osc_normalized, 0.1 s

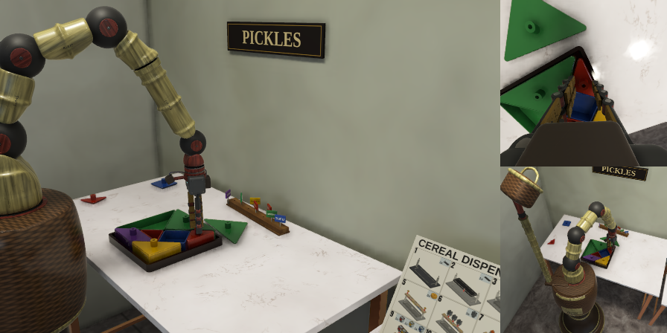R 478 -286 88, 1 0 -100, -66 -75 -1, 36. Base. Camera -626 -1242 757, 79 53 -31, 56 -83 -1

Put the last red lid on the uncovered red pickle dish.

[0.001, 0.011, 0.031, 0.000, 0.000, 0.000, 0.45, 0.000, 0.000, 0.000]
